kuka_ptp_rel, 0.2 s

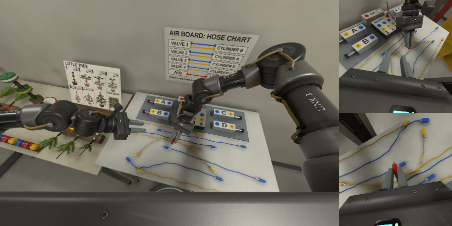R joints 93 13 -124 102 -35 25 32, 385 -23 84, -45 36 -82, 54 84 8, 12. L joints 76 59 -99 138 -25 -18 78, 403 126 178, 27 -75 -60, -94 -34 0, 28. Torso joints 782. Base. Head 0 53. Camera 124 0 650, 61 0 -80, 0 -100 0

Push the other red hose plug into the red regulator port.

R: PTP_REL {A1 4.05, A2 3.30, A3 -1.41, A4 0.24, A5 4.85, A6 3.53, A7 -14.88}
R: GRIP(0.0)
L: PTP_REL {A1 -0.28, A2 -0.11, A3 -0.06, A4 -0.09, A5 0.17, A6 -0.18, A7 -0.29}
SET_torso({t1 1.8})
